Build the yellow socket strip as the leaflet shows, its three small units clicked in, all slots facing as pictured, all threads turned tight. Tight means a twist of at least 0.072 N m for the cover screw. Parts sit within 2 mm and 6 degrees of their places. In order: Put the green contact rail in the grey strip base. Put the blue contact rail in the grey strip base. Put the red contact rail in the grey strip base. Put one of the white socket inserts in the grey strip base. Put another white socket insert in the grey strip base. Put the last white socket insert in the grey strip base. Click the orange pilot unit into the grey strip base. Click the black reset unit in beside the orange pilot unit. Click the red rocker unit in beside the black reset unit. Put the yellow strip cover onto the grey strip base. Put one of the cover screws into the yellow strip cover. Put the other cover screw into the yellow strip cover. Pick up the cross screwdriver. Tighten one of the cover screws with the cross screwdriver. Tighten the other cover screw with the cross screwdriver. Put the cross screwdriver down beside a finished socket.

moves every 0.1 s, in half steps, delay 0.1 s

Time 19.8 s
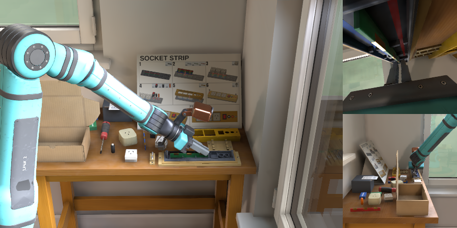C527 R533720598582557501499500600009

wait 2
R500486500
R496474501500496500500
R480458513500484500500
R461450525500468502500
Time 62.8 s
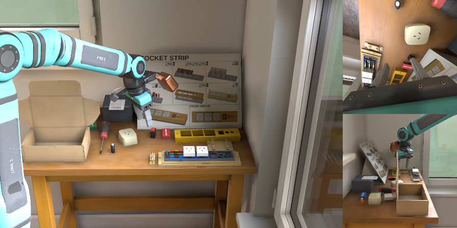C527 R474702624517598509442503581059

R357480549479424523500
R362484542478420519500
R371488537475418518500
R384500530471418515500
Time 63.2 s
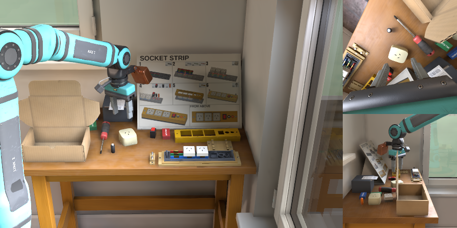C527 R454700632504600502415503552059

R399512523466420514500
R416524519459424511500
R430532516455426510500
R440540518450428507500
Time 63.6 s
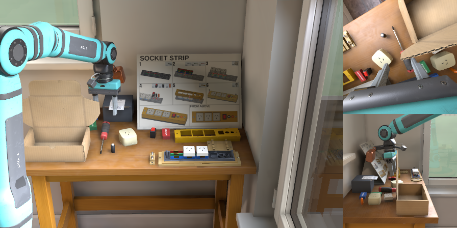C527 R438701636501599485401503513059

R441542521452432507500
R426540525458446503500
R408536527469464499500
R389532519483484496500
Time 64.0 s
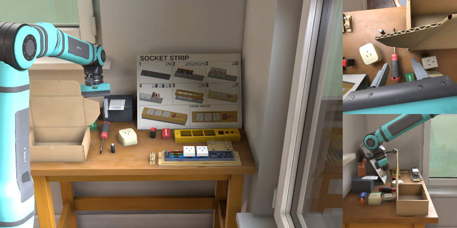C527 R429708640507592462402499479059

R383530508493500495500
R395524499502508498500
R415518495504510499500
R439512495506508501500
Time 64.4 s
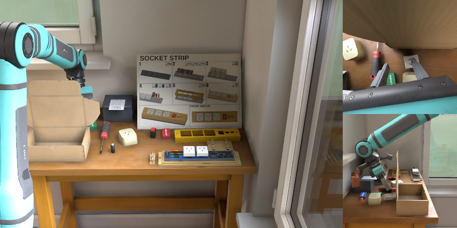C527 R411713642510590458403500477059

R460506495
R476502495
hold
hold
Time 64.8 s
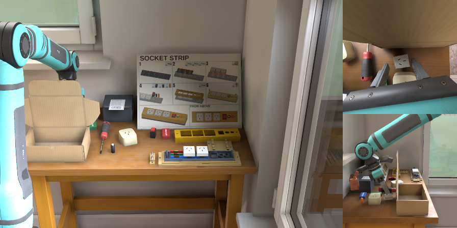C527 R405714642509591460402500479059

hold
R500498498
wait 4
R501498496
hold
hold
hold
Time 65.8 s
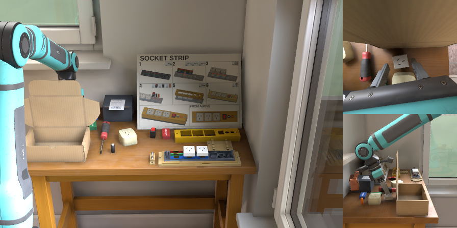C527 R405714641509591460402500479059

hold
R502500498
R501504496
R501508496
R501512494
R501512494502500502500
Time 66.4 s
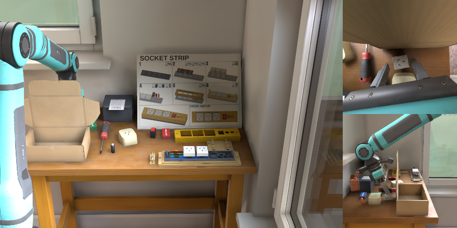C527 R405715641509591460402500479059

R501514494
R501512494
R501514494
R499514494
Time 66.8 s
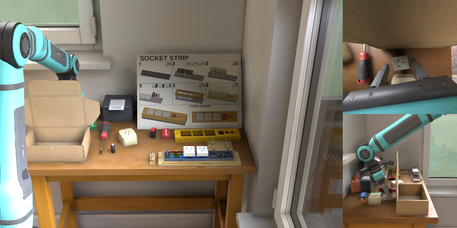C527 R406717640508592461402500479059

R499514496
R499514496
R502512498
R502512498
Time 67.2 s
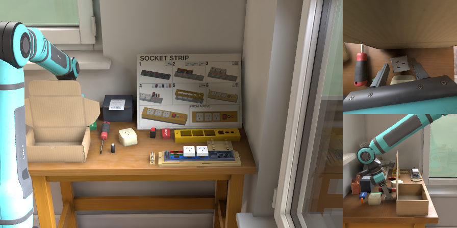C527 R405720640508592461402500479059

hold
R500504498
hold
R500500498500500500460
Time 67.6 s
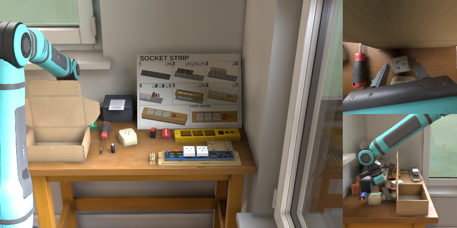C527 R406722640508592461402500479059

R500498498500500500460
R500498498500500500460
R500498498500500500490
R500498498500500500490
R502498498500500500490
hold
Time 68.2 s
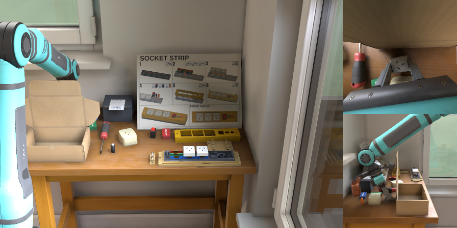C527 R405722640508591460402500479044

hold
hold
R500498498
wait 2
R500488498
R503476497
R518456500496494499500
R542442503491488498500
R580440509489476496500
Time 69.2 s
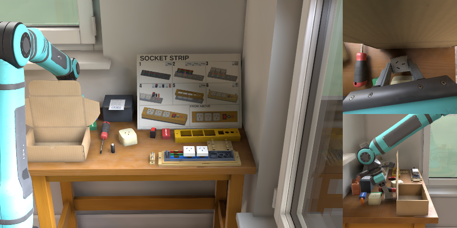C527 R406720640508591460402500479044

R613446511491464498500
R640456513498456500500
R653466515504450501500
R661472513511450504500
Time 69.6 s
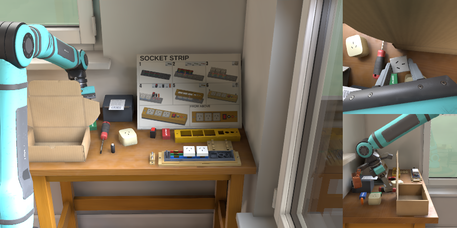C527 R423711642516590459408499461044

R662478508513450503500
R659482497513450503500
R654486482511450504500
R647490461507450503500
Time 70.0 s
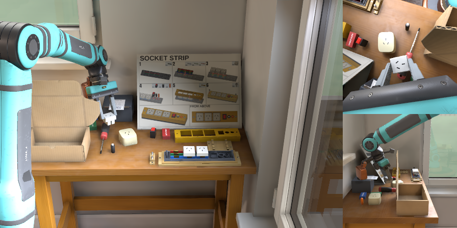C527 R444708643522592468419499442044

R642494439505450503500
R637498424502450502500
R634498412502450500500
R631500407502450498500
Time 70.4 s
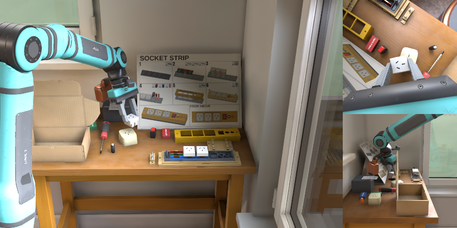C527 R466707636527593477437500423044

R627500401501450496500
R625500398499446494500
R622500395498442492500
R613504392498440490500
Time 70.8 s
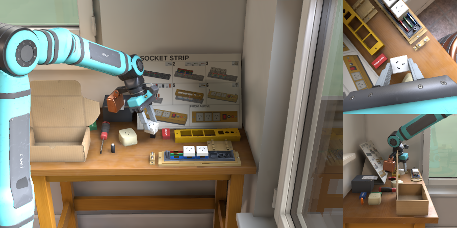C527 R485708622533593486459501409044

R603508395498442490500
R581514404498450492500
R560520419499462494500
R535520439500474498500
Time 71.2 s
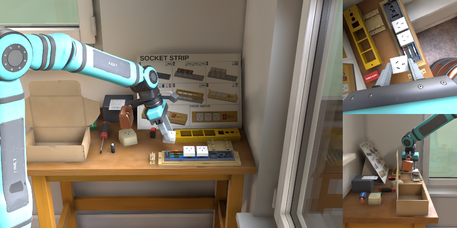C527 R501709607539592496488501401044

R521518456500482500500
R510512473
hold
hold
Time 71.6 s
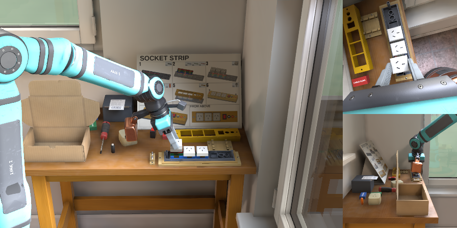C527 R506712599540592501501500400044

hold
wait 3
R498498498
R496498499
hold
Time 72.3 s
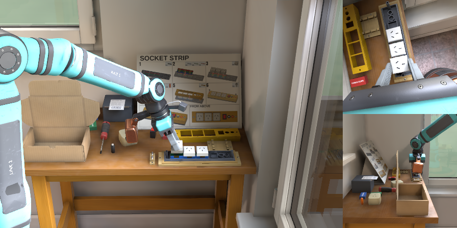C527 R506712598540592501501500400044

hold
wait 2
R500500500
R498504500
R498508500
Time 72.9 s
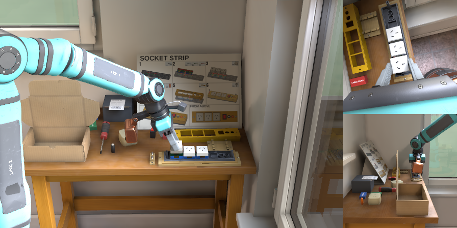C527 R506713598540592501501500400044

R498510500
R500510500
R500510498
R500512498
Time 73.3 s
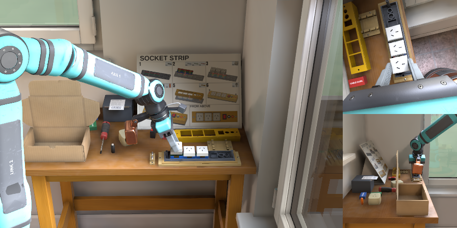C527 R506715598540592501501500400044

R498512498498500500500
R498512498
R498512500
R498512498
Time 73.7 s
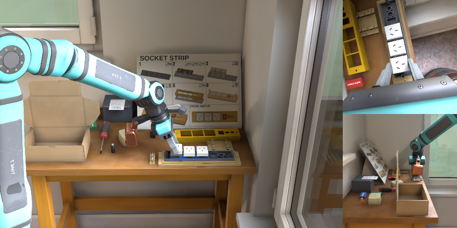C527 R506716598540592500501500400044

R498512498
R500510498
hold
R500500500
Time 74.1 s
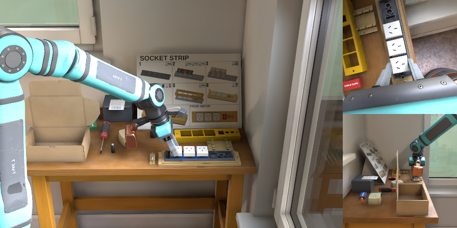C527 R506719598540592500501499400044

hold
hold
R500498500500500500510
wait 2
R498498498
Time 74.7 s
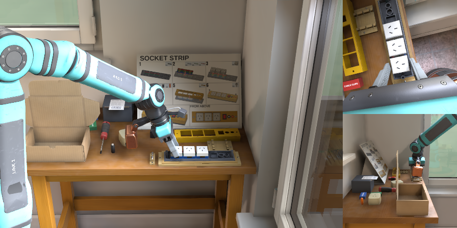C527 R506719598540592500501499400054

R498498498
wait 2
R500476498
R496454499502502500500
R484434504503514503500
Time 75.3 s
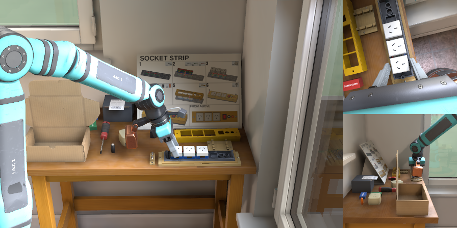C527 R506719598540592500501499400054

R467430509504532507500
R445440519505554513500
R426452527506572517471
R408462537508582519500
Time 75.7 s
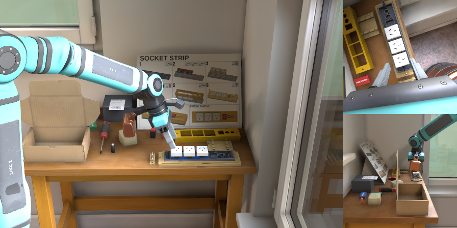C527 R502709599537593497489501401054

R400468545511586520500
R393470553513588520500
R389470560513590520500
R388472566514590517500
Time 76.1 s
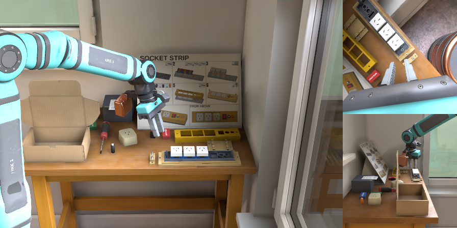C527 R489704606524596488448503415025

R389470572516590515500
R392470576517590513500
R395468579517592511500
R398468583516592509500
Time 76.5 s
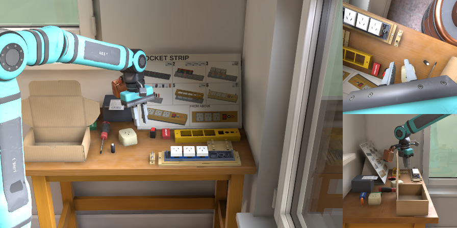C527 R472700616511599488414503448025

R401466586518592506500
R401466588517590504500
R403466590519590502500
R406468591518592500500
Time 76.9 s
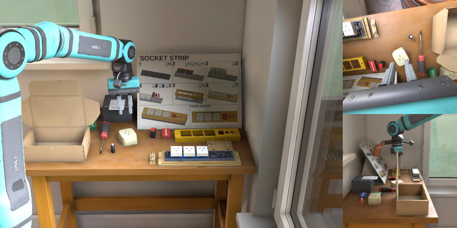C527 R457695629503600493400503494025

R410472590518592498500
R408480591518592496500
R405492589519590492500
R401510588522588487500
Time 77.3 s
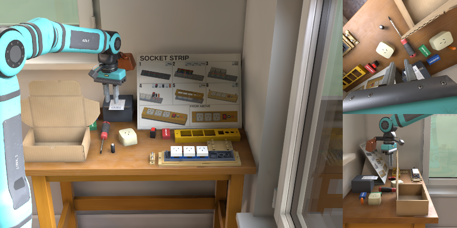C527 R444691643503600501409502541025

R398528585524586480500
R395546579525580474500
R391560570525576468500
R387568562526568459500
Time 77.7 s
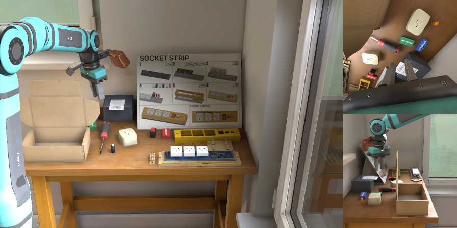C527 R429694657514599508436503577025

R387572554526562453500
R387572546525554445500
R392568539525546439500
R405558534521536440500
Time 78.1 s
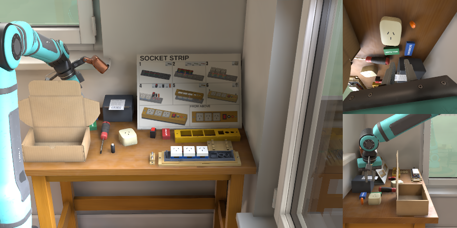C527 R412705666540591510467504594025

R420544528520528444500
R443528519515518458500
R462516513510510471500
R479506505507506484500
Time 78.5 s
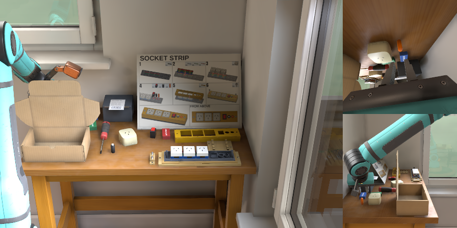C527 R399713671567574510484501599025

R490502502
hold
hold
hold
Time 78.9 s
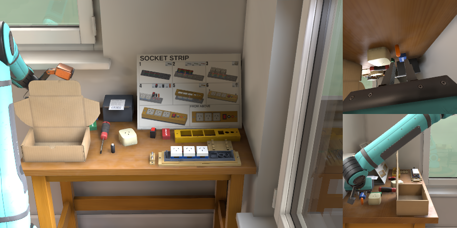C527 R396714672572569510487500599025

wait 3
R501496496
hold
hold
R502516498500498500500
R502532500
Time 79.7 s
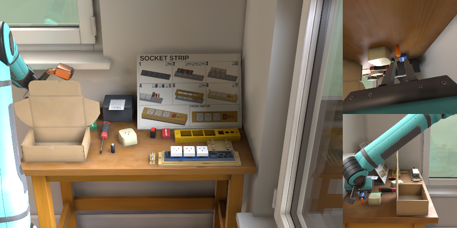C527 R397714672572569510487500599025

R502542500
R500536498
R500526498
R500516498
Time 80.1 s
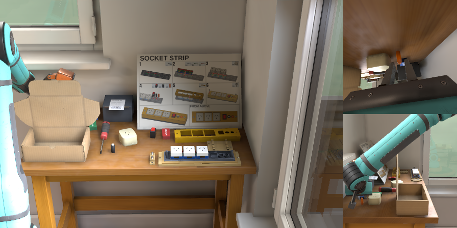C527 R397721672572569510486500599025

R500508498
hold
hold
R500498498500500500475
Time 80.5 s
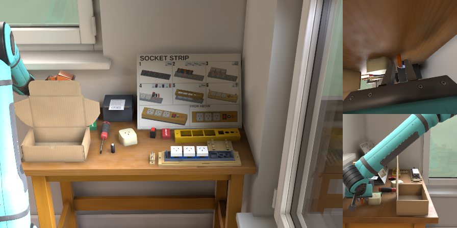C527 R397722672572569510486500599025

hold
hold
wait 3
R502488498
R503476497
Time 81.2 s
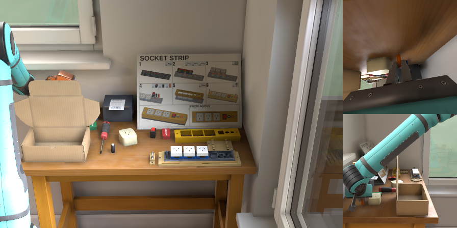C527 R397722672572569510486500599011

R515452495
R533434492
R564422485502504500500
R594422479502506500500
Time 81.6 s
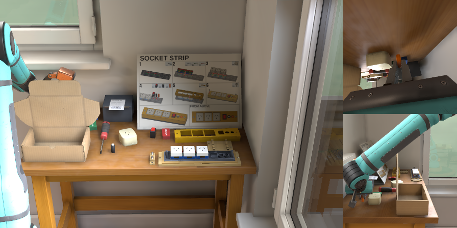C527 R398717672572569510486500599011

R616426470500510500500
R629434463500512498500
R634442457500512498500
R637450453500512498500
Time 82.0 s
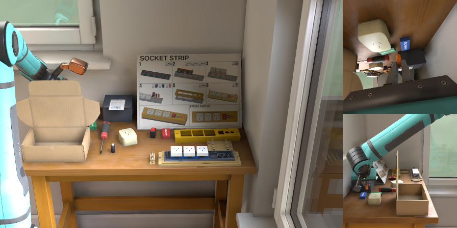C527 R413706668572569507490500600011

R640456450500512498500
R642464449500512498500
R642472449500512500500
R642480447500512500500
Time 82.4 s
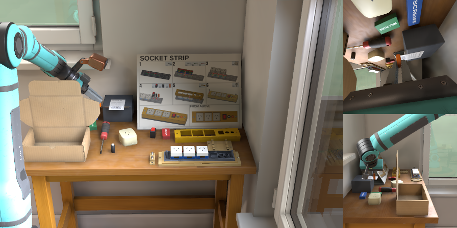C527 R434700661572569503496500600011

R641488445500512502500
R641494443500512502500
R640500440500510502500
R640504438500508502500
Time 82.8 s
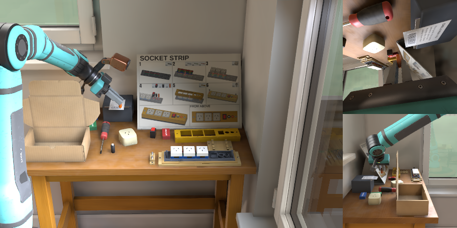C527 R456697653572570498503500600011

R639508434500506500500
R639512434
R636514432
R636516430
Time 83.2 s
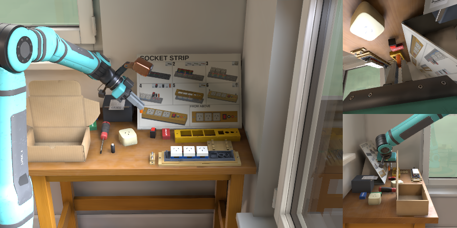C527 R477699644571570495506500600011

R636518428499500496500
R633518427
R633520427499498496500
R631520425501498496500
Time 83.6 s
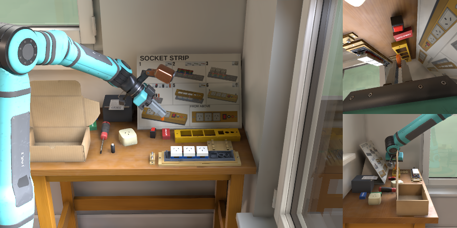C527 R500702632571570495506500600011

R631520425501496496500
R630520423
R630520423499494496500
R628522422499494496500
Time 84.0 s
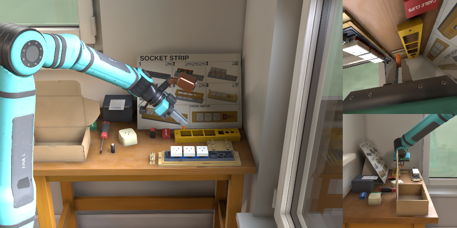C527 R517705622572569496505500600011

R625524418499494496500
R623528417500494498500
R611530421500494500500
R597532429500494500500
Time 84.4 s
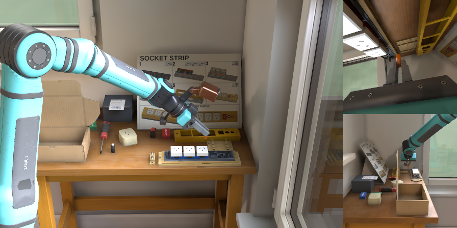C527 R536708610573568498502500600011

R574526444
R552520459500496500500
R537514473
R524510480
